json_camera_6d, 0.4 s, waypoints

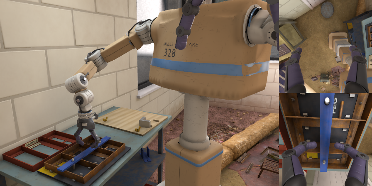R -241 249 969, 0 97 25, 89 12 -45, 43, tips 0 -30 130, 0 29 131. L 116 -72 288, 1 97 25, -64 -18 75, 126, tips 0 75 146, 0 -74 147. Base. Camera 1391, -1 -97 -25
{"right": {"position": [-0.241, 0.249, 0.969], "rotation": [0.462, -0.227, 0.857, 0.887, 0.116, -0.447], "gripper": 0.043, "thumb": [0.000, -0.030, 0.130], "index": [0.000, 0.029, 0.131]}, "left": {"position": [0.116, -0.072, 0.288], "rotation": [-0.771, 0.166, -0.615, -0.637, -0.182, 0.749], "gripper": 0.126, "thumb": [0.000, 0.075, 0.146], "index": [0.000, -0.074, 0.147]}, "base": [0.000, 0.000, 0.000]}

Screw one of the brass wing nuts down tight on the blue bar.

{"right": {"position": [-0.242, 0.241, 0.967], "rotation": [0.462, -0.230, 0.857, 0.887, 0.114, -0.447], "gripper": 0.042, "thumb": [0.000, -0.030, 0.130], "index": [0.000, 0.030, 0.131]}, "left": {"position": [0.116, -0.072, 0.288], "rotation": [-0.771, 0.166, -0.615, -0.637, -0.182, 0.749], "gripper": 0.126, "thumb": [0.000, 0.075, 0.146], "index": [0.000, -0.074, 0.147]}, "base": [0.000, 0.000, 0.000]}
